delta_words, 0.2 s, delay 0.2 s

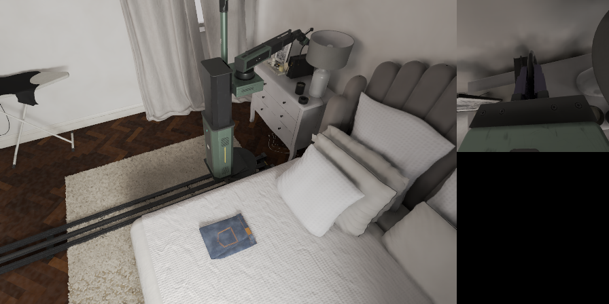R 742 1025 2344, 77 57 28, 34 0 -94, 9. Base. Camera 1756, 0 73 69, 100 0 0

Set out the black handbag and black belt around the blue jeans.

R left 1 up 1 near 1 tipaway 0 close 9 B474500500
